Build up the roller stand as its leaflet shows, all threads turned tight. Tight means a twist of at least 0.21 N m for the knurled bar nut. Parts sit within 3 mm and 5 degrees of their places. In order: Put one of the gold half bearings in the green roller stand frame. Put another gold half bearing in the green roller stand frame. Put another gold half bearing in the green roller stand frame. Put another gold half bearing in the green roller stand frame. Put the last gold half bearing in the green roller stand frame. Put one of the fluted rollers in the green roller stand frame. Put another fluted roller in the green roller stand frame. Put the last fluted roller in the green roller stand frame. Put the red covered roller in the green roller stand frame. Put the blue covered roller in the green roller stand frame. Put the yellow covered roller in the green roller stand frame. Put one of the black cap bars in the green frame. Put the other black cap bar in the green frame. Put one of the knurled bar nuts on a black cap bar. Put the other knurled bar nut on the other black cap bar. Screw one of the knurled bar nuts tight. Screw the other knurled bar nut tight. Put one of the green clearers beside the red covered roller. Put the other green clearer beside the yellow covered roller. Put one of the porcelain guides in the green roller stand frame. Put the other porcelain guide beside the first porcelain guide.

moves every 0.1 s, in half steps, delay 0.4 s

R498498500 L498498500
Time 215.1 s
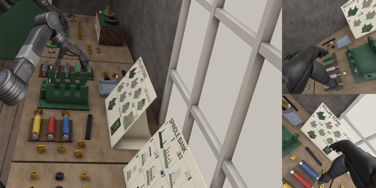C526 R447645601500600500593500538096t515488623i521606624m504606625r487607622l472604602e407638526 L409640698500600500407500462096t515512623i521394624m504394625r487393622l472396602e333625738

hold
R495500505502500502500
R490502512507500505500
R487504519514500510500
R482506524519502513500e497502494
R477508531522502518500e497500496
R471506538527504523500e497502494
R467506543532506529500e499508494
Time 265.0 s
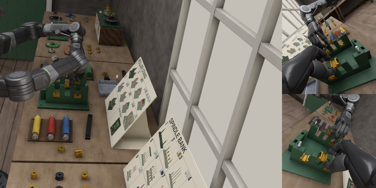C526 R443687650491599513493487599026t519536625i523570628m504584625r488584622l472587609e408649556 L436687692500596473479526594027t520467625i522433628m504416625r488416622l472414609e365666757

R498498498498500498500 L499508492517500503500
hold
hold
hold
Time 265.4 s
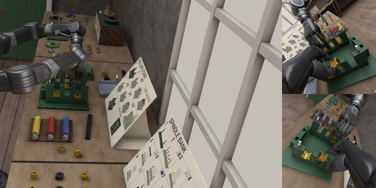C526 R443689650493600499493500600026t519536625i523570628m504584625r488584622l472587609e408646562 L435688692497599484479515597027t520467625i522433628m504416625r488416622l472414609e369666756

R496514499e500502502 L498514498
R496532499e505512503 L498532498502500500500
R498544498e507522503 L498544498
R498544498e506524501 L500542498
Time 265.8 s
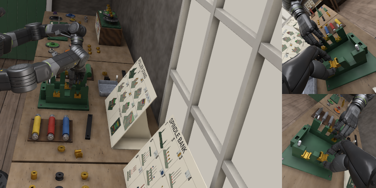C526 R443689650494600498493502600026t519536625i523570628m504584625r488584622l472587609e408645563 L435690691496600492479507597027t520467625i522433628m504416625r488416622l472414609e371666755

R498536498 L498536498
R496526499 L498526498
R498512498 L498512498
hold
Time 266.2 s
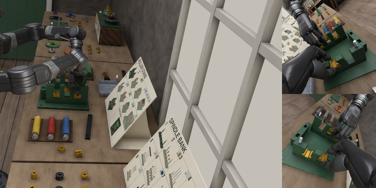C526 R442695650494600498493502600026t519536625i523570628m504584625r488584622l472587609e408647562 L435696691496600492479507597027t520467625i522433628m504416625r488416622l472414609e370667755

hold
R498500498t501500500i499491498 L498500498t501499500i499507499
Rt500499500i500499500 Lt501500500i500501500
Ri500501500m500501500r500501500l500501500 Lt500501500i500499500m500499500r500499500l500499500
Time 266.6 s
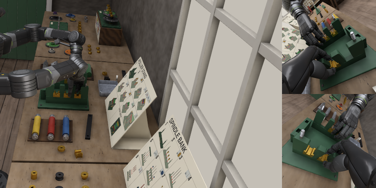C526 R442701650494600498493501600026t519536625i523570628m504584625r488584622l472587609e409650562 L436702691496600492479507597027t520467625i522433628m504416625r488416622l472414609e369668756

Rt500500499i500502500m500502500r500502500l500502500 Lt500501500i500498500m500498500r500498500l500498500
R498498498t500499500i500502500m500503500r500503500l500502500 Lt500502500i500498500m500497500r500497500l500498500
Rt500498500i500503500m500504500r500504500l500503500 Lt500502500i500498499m500496500r500496500
Rt498487500i499507498m500508500r500508500l500507498 Lt498512499i500492498m500492500r500492500l500493497
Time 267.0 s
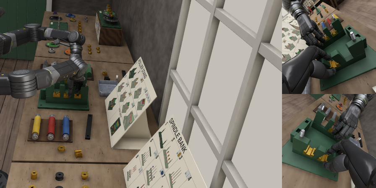C526 R442701650494600498493501600029t519534625i523571628m504584625r488584622l472587609e409651562 L435702691496600492479507597029t520469625i522432628m504416625r488416622l472413609e369668756

Rt497481499i499510497m500511500r500511500l500509496 Lt497515499i499488498m500491500r500491500l500491497
Ri499506498m500508500r500508500l500506497 Lt496513500i499491499m500495500r500494500l500494497
Rt498492500i499502499m500502500r500502499l500502499 Lt497507500i499497499m500499500r500499500l500499500
R498490498i499499500m500498500r500498499 L498490498m500503500r500503500l500502501
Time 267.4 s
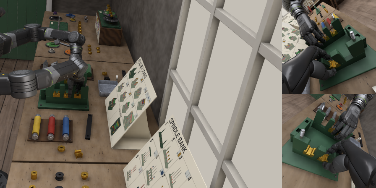C526 R442701650494600498493501600034t519532625i523574628m504588625r488588622l472591609e409651562 L435702692496600492479507597035t520471625i522429627m504412625r488412622l472411609e369668756

R498480498t499499500i499498500m500496500r500496500l499500500 L500478498i500501500m500504500r500504500l500501501
R498466498m500496500r500496500l499499500 L499462496m500504500r500505500l500503501
R498454498m500495500r500496500l500498501 L497450496t499500500m500504500r500504500l500503501
R498442498m500495500r500496500l500499501e494470511 L496438499500498500500m500504500r500504500l500503501
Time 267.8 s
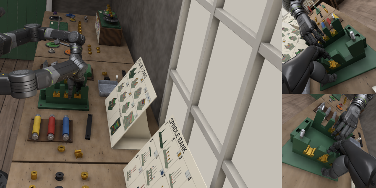C526 R442701650494600498493501600059t516515625i521581626m504597625r488596622l473594607e409651562 L435702692496600492479507597058t516485625i521420625m504406625r488405622l472405607e369668756

R497430496500502500500m500495500r500496500l500499500e492462512 L496430501500494500500m500505500r500504500l500504501
R503422483500512500500m500496500r500495500l500497501e486458492 L488432510502484500500m500505500r500505500l500504501
R508424458500524500500m500496500r500495500l500497500e481454467 L474448525502472500500m500505500r500505500
R515438430500532500500m500496500r500495500l500496500 L462468538502464500500m500504500r500505500l500502500
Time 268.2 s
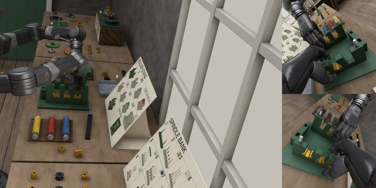C526 R442694650494600498493501600056t516514624i521579626m504591625r488591621l473590609e408648562 L435694691496600492479507597055t515486625i521420626m504411625r488411622l472408608e370667755

R518462411500536498500m500496500r500496500l500496500 L455484543502462498500m500504500r500504500l500502500
R524486400500538498500m500496500r500496500l500497500 L454498547502462500500l500505500
R525500396500536498500m500496500r500497500l500497500e470490418 L454504547502462500500l500503500
R525510396500536498500m500497500e467488425 L454508549502462500500l500503500
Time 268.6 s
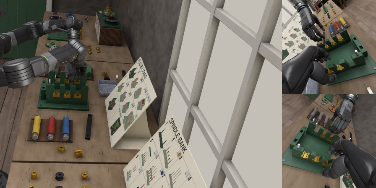C526 R444679645494600499505502600054t515514624i521579626m504586625r488585621l473587609e405639559 L432682695497600492465506593052t515486625i521420626m504417626r488417622l472413609e367664756

R523516398500536498500r500499500e464494427 L454512547502462500500l500501500e414506506
R522520400500534498500e465500433 L454514547502462502500
R524526400500536498500e466506437 L456516547504462501500
R524524402500536498500e465502446 L458516547504462501500
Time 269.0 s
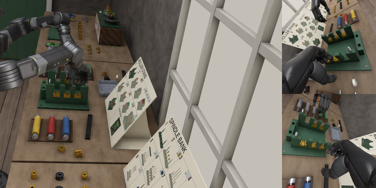C526 R449676624495600500531501595051t515514624i521579626m504581625r488581622l473582609e399635542 L423682705500600493440505580050t515486625i521420626m504420626r488420622l472417609e349664761

R522528400498536498500e466502451 L456520545502462502500
R522528402498536498500e467504455 L456520545502462502500
R522532402498536498500e470506461 L456522545502462502500
R524538402498536498500e471506465 L458524545502462502500
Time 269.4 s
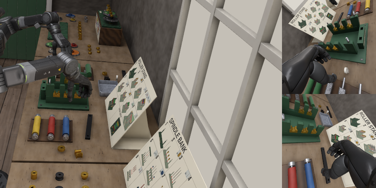C526 R455681604496600501555501584051t515514624i521579626m504580625r488580622l473582609e392634527 L414686716501600496420504560050t515486625i521420626m504420626r488420622l472418609e331666761

R522536404500534498500 L460524544502462502500
R523540406500536498500 L458526545502462502500
R521542406498536498500 L457528543502462502500
R519544409498536498500e482506481 L461530542502464502500
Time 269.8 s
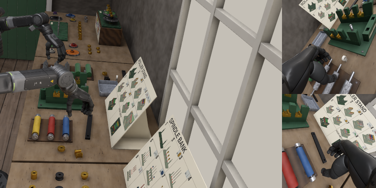C526 R460688583497600501575501566051t515514624i521579626m504580625r488580622l473582609e384635517 L405691726501600497406502535050t515486625i521420626m504420626r488420622l472418609e314667757

R520546415498534498500e487510484 L465534539502464502500
R518546432498528498500e493524483 L471536530502468502500
R509544460498518498500e502530487 L483534516502480500500
R504532481498510498500e503520493 L493526507500490500500
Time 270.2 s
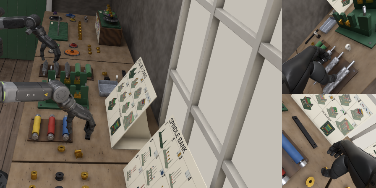C526 R465697564499600501589501545051t515514624i521579626m504580625r488580622l473582609e379638510 L396697735501600499400501508050t515486625i521420626m504420626r488420622l472418609e299667751

Re502506500
R500500500500500500500 L500502500
L500498498502500500500
R498498498 L498498498
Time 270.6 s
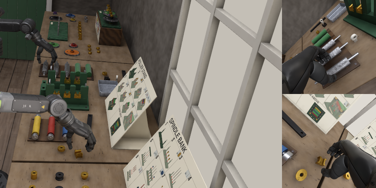C526 R468707551500600500596500528051t515514624i521579626m504580625r488580622l473582609e377642507 L392705741501600500401501489050t515486625i521420626m504420626r488420622l472418609e290667746

hold
R499500496500496500500t500501500i500499500r500496500l500496500
R503500493500490498500t500509499i500495499m500497499
R504506491502486498500t500502500i500498500m500498500r500498500l500499500
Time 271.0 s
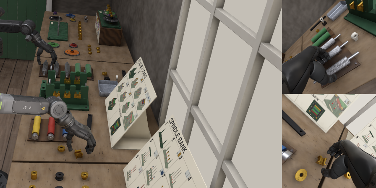C526 R468708551500600500596500528051t515514624i521579626m504580625r488580622l473582609e378643507 L392706741500600500401500488050t515486625i521420626m504420626r488420622l472418609e290667745

R504514491502484500500t500507500i500496500m500497500r500499500l500499500
R503522493500486500500t501517497i500490499m500494499
R499530496t500502500i500498500m500499500
R498524498t499493500i500503500
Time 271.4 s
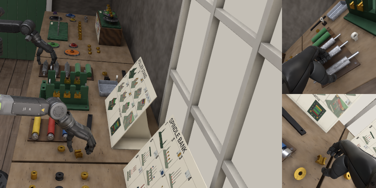C526 R468708550500600500595500532044t515519624i521576625m504578625r488577622l473579609e378644506 L391706741500600500401500488050t515486625i521420626m504420626r488420622l472418609e290667745

R498512498m500502501
hold
Rt500498501
hold
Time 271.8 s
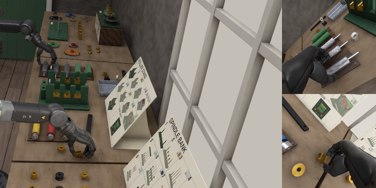C526 R469713549500600500592500539032t516526623i521571625m504575625r488577622l473578609e378648506 L391706741500600500401500488050t515486625i521420626m504420626r488420622l472418609e290667745

hold
R500498500
hold
R500500502
R500500500
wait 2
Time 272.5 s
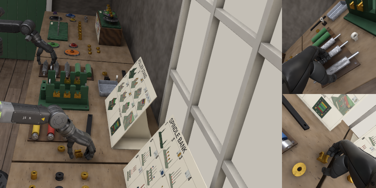C526 R469714549500600500592500539043t515518625i521575625m504576625r488577622l473578609e378649505 L391706741500600500401500488050t515486625i521420626m504420626r488420622l472418609e290667745

Rt508509500i500493500m500508500r500508500l501505500
Rt507518500i502491501
Ri501491501l500505500
Ri500490500l499504500
Rt501508499i499488499l499504500
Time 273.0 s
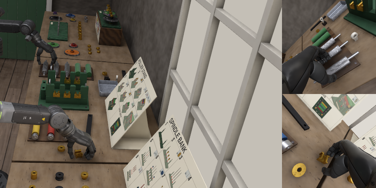C526 R469714550500600500592500539043t515518625i521575625m504576625r488577622l473578609e379649506 L391706741500600500401500488050t515486625i521420626m504420626r488420622l472418609e290667745

Rt502512498i499487498
Rt502518495i500486497
Rt502520494
Rt501519494
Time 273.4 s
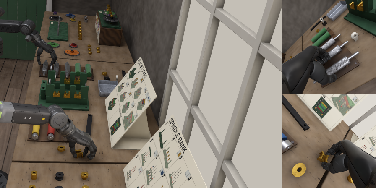C526 R469714550500600500592500539030t521531626i522568627m504584625r488584622l473585609e379649506 L391706741500600500401500488050t515486625i521420626m504420626r488420622l472418609e290667745

Rt500518494
hold
hold
R500484500
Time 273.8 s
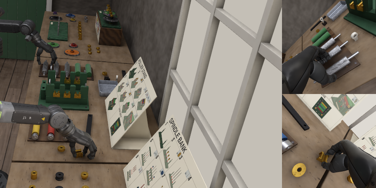C526 R469714550500600500592500539028t522532626i523566628m504584625r488584622l472587609e379649506 L391706741500600500401500488050t515486625i521420626m504420626r488420622l472418609e290667745

R499468504500498500500e496482503
R491452526502492498500
R479446553502484498500
R472450577504476497500
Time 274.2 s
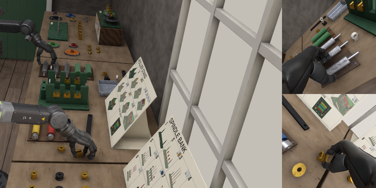C526 R469714550500600500592500539028t521533626i523567628m504584625r488584622l472587609e379649506 L391706741500600500401500488050t515486625i521420626m504420626r488420622l472418609e290667745

R469456591506474497500e506484509
R466464598506472497500e512482518
R468464598505474495500e514480520
R465468596506474497500e518488521
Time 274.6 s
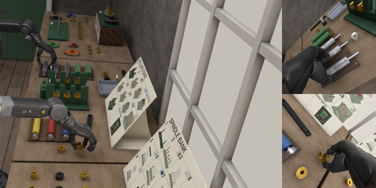C526 R467706555501600501590499544027t520534625i524568628m504584625r488584622l472587609e378645506 L391706741500600500401500488050t515486625i521420626m504420626r488420622l472418609e290667745

R466466598506472497500e521488525
R466470598506472497500e526490530
R466470598506474497500e526490532
R466472598506472497500e529492535
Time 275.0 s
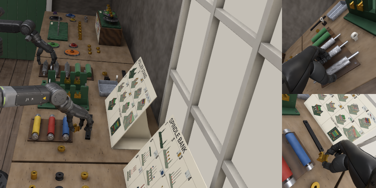C526 R461698575503600504579495561027t520534625i524568628m504584625r488584622l472587609e380642509 L391706741500600500401500488050t515486625i521420626m504420626r488420622l472418609e290667745

R466472598506472499500e532496539
R466472598508474499500e533496543
R465476596508474499500e534496549 L500498498
R465474596508474499500
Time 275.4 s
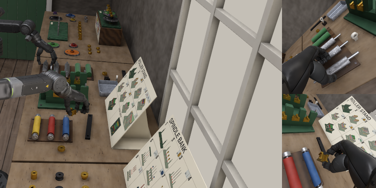C526 R454692596505600508566491575027t520534625i524568628m504584625r488584622l472587609e385639515 L391706741500600500401500488050t515486625i521420626m504420626r488420622l472418609e290667745

R466476598506472499500
R468476598506472499500
R466478600508472499500e535504569
R466480598508474499500
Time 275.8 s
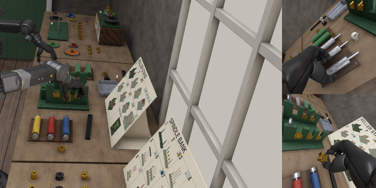C526 R447687617504599513549487586027t520534625i524568628m504584625r488584622l472587609e392638524 L392706741500600500401500488050t515486625i521420626m504420626r488420622l472418609e290667745

R464480600506474499500
R464484600506474501500
R466484600506474501500e526518585
R466488598508474500500e523520589
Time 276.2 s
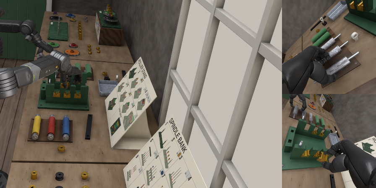C526 R440682639501598518531483593027t520534625i524568628m504584625r488584622l472587609e399639537 L392706741500600500401500488050t515486625i521420626m504420626r488420622l472418609e290667745

R466492600508472500500e518524594
R467502596506474501500e514532597
R468512590506476501500e507532590
R479526559504482501500
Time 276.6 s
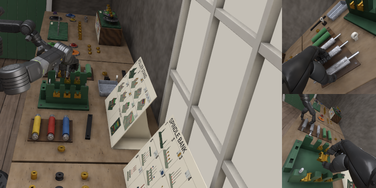C526 R432679660497598522513479597027t520534625i524568628m504584625r488584622l472587609e405642553 L392706741500600500401500488050t515486625i521420626m504420626r488420622l472418609e290667745

R490530530504488501500
R495522507
hold
hold
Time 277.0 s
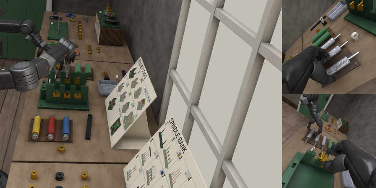C526 R425680681492597525494475597027t520534625i524568628m504584625r488584622l472587609e408648573 L392706741500600500401500488050t515486625i521420626m504420626r488420622l472418609e290667745

hold
R500498500
R500500498500504500500
R500504498498508500500
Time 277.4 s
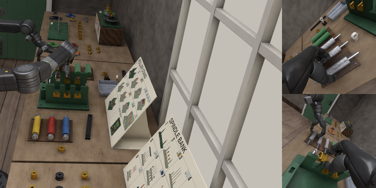C526 R424684685490596526489473596027t520534625i524568628m504584625r488584622l472587609e409652577 L392706741500600500401500488050t515486625i521420626m504420626r488420622l472418609e290667745

R498504498498508500500
R496504503
R499504504
R499506506
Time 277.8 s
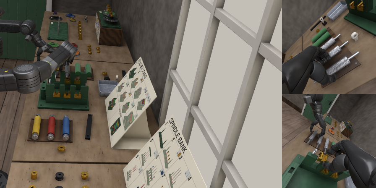C526 R424685686490596526490473596027t520534625i524568628m504584625r488584622l472587609e409652577 L392706741500600500401500488050t515486625i521420626m504420626r488420622l472418609e290667745

R499504504496500499500
R497504505489500498500
R497504505483500497500
R497508505479500496500
